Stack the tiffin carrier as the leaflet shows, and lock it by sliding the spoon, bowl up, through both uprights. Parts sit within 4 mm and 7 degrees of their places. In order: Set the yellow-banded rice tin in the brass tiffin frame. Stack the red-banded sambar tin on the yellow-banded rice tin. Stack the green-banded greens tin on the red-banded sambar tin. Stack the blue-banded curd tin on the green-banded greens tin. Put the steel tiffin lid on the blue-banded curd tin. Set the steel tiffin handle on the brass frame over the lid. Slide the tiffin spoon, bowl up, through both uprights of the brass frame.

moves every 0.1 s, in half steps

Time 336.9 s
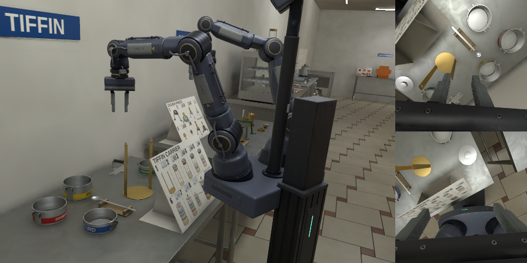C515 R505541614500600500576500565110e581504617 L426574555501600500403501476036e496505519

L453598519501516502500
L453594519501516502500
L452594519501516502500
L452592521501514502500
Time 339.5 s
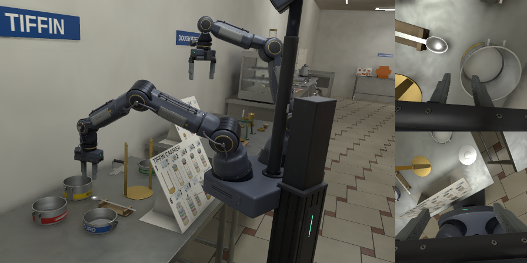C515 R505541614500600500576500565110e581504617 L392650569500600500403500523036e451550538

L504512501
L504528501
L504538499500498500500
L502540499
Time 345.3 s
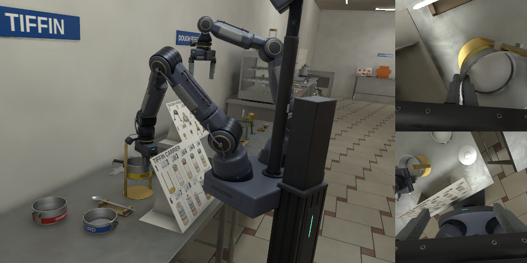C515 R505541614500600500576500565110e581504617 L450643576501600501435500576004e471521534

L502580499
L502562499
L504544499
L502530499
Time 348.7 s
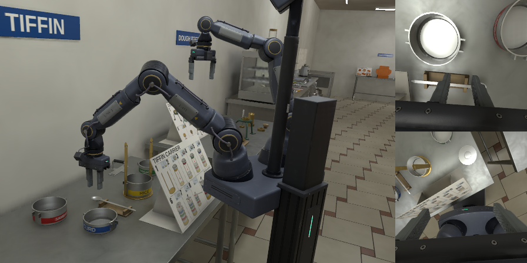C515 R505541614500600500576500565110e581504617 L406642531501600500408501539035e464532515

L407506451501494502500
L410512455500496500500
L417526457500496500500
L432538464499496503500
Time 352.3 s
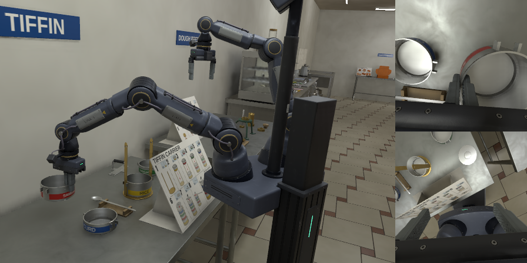C515 R505541614500600500576500565110e581504617 L389640526500600500407500537004e457542516

L556414554500506500500
L559414555502506499500
L561416556502506499500
L564416558500508500500
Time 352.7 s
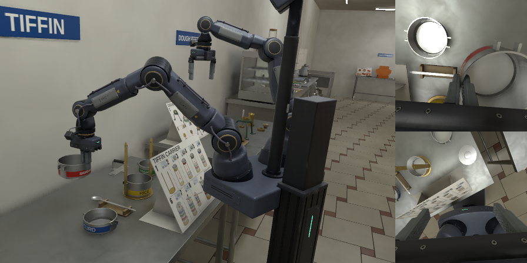C515 R505541614500600500576500565110e581504617 L401623537500600500409500541004e468526518

L565418555499508498500
L565422555502510499500
L570422556502512499500
L577426553500514500500
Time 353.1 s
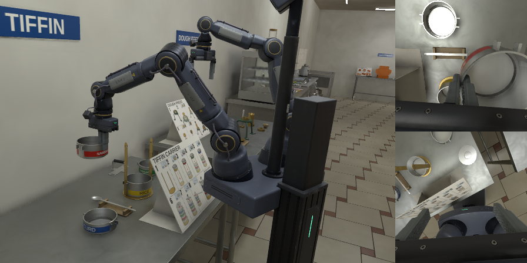C515 R505541614500600500576500565110e580504617 L415606549500600500412500548004e480515519

L581428552500516500500
L586436553500520500500
L586446555500522500500
L588460561500526500500
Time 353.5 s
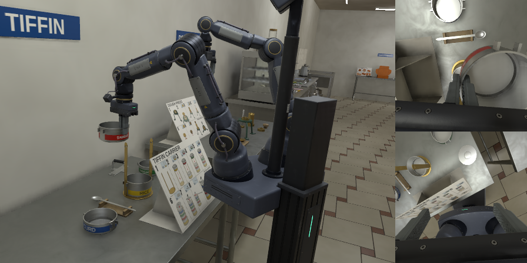C515 R505541614500600500576500565110e580504617 L432593560500600499420500560004e493507518

L588472567502528499500
L581498565501528497500
L570520558500524500500
L542534535500516500500
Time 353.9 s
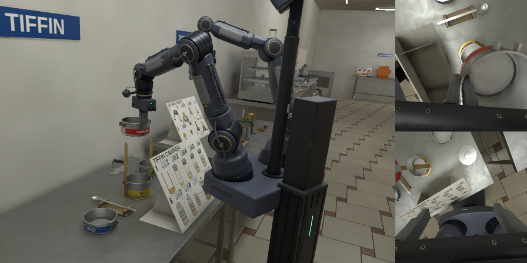C515 R505541614500600500576500565110e580504617 L449593574500600499433500575004e497505519

L519532513
L504520501502502499500
hold
hold
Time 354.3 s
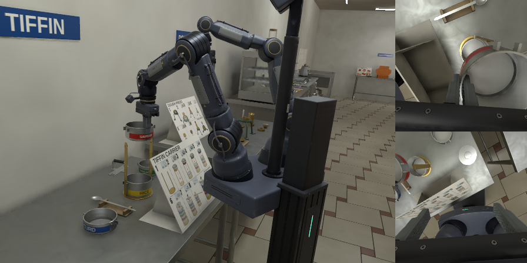C515 R505541614500600500576500565110e580504617 L451598575500600500436500577004e495506520

hold
L502510499501502502500
L500524500
L500538500e475512501
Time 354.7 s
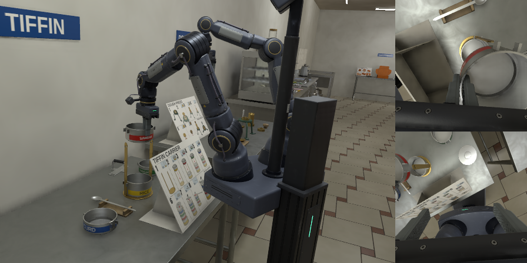C515 R505541614500600500576500565110e580504617 L450600575500600500437500577004e494506520

L502546499
L502554499
L503554501
L504558501
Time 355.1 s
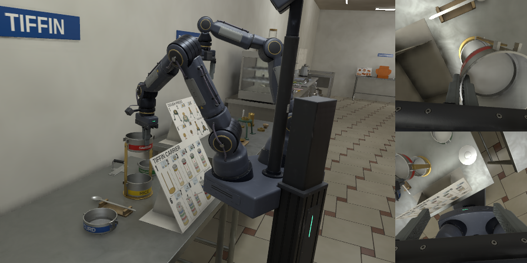C515 R505541614500600500576500565110e580504617 L450612576500600500436500577004e487510522

L504560499
L502574499
L502586499
L502592499
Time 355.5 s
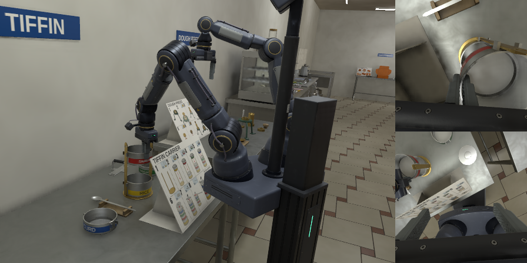C515 R505541614500600500576500565110e580504617 L450628576500600500436500577004e478515526

L504586499
L504568501
L503548501
L502534499
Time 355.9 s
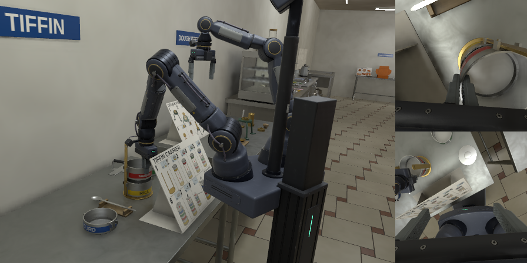C515 R505541614500600500576500565110e580504617 L450644576500600500436500577004e469523532

L502524499
hold
L502500499
hold
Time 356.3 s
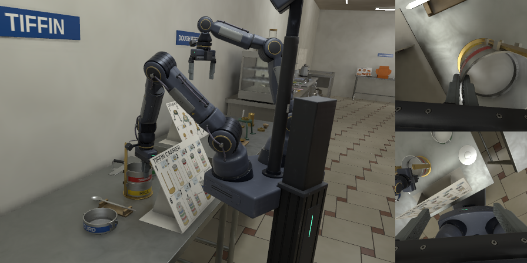C515 R505541614500600500576500565110e580504617 L450647576500600500437500577004e468524533

hold
L502498499500500500531
hold
hold
hold
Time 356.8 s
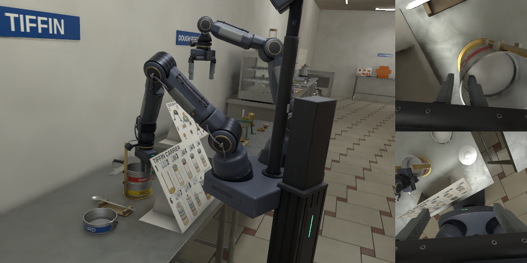C515 R505541614500600500576500565110e580504617 L450647576500600500437500577031e468525533

hold
hold
L504488499
L502472499
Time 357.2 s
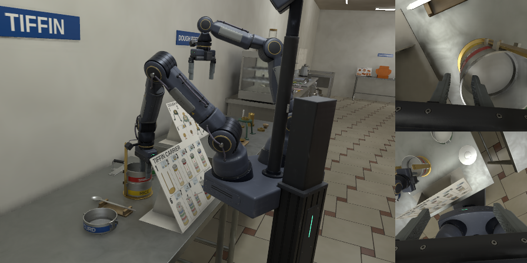C515 R505541614500600500576500565110e580504617 L450645575500600500436500577035e468524533

L502454499
L503442501500502500500
L498438513500514500500
L485438538500532500500
